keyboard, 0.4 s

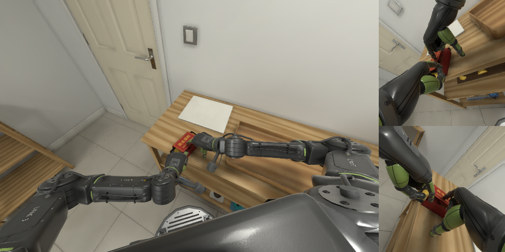R 31 541 304, -18 97 15, -75 -23 62, 63, tips 15 -7 125, 15 99 126, 7 43 74, -10 40 66, -21 39 60. L -35 560 230, 3 98 19, -17 19 -97, 0, tips 32 -78 94, 29 -110 122, 5 -40 64, -10 -38 59, -22 -38 54. Base. Head -14 50. Camera 594, 0 77 64, 100 0 0

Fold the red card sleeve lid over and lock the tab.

R> a1 w1 x1
